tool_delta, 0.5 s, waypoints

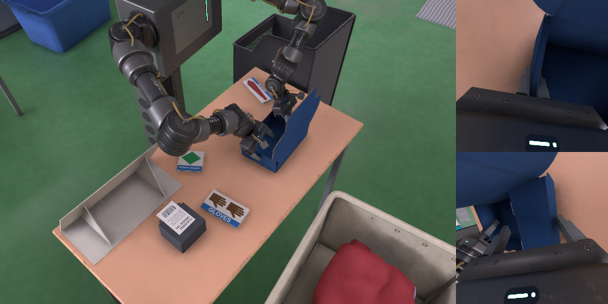R 130 1160 943, 46 86 21, -51 46 -73, 94. L 260 1224 1118, 36 89 -28, -60 -1 -80, 9. Base. Camera 1252, -1 78 62, 100 1 0

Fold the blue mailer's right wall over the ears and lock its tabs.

R496513494516497505468 L500500502501501500497 B500500500
